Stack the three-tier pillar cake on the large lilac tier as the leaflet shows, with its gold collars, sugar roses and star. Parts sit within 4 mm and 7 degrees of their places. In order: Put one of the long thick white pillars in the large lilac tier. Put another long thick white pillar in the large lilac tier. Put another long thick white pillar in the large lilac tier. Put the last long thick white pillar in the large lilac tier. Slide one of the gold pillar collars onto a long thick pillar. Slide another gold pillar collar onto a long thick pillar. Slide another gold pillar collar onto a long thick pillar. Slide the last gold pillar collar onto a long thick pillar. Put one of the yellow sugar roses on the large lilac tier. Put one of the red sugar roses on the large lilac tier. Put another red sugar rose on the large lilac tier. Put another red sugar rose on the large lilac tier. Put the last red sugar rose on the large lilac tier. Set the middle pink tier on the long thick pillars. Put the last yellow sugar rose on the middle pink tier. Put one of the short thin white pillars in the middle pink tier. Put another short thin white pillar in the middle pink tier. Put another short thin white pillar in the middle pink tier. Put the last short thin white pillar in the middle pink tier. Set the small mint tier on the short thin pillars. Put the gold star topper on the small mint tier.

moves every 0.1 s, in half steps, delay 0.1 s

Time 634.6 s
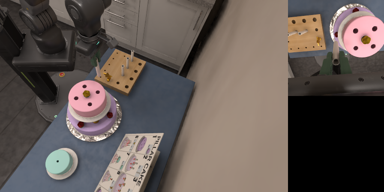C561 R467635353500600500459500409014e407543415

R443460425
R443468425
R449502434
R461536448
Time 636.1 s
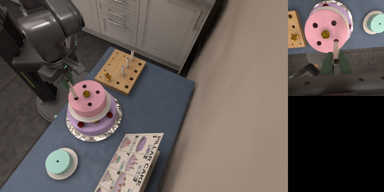C561 R449636328500600500459500409014e408544405

hold
R499514502
R500530500
R500546500
R500558500
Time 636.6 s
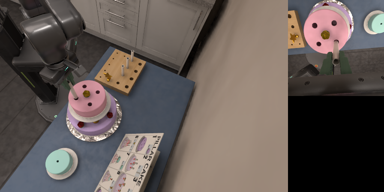C561 R449639328500600500459500409014e409545404

R499562502
R499558502
R499544502
R500528502
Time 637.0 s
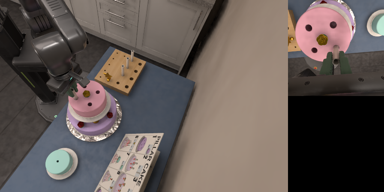C561 R449652328500600500459500409014e413547399

R500514502
hold
hold
R499500502500500500515
hold
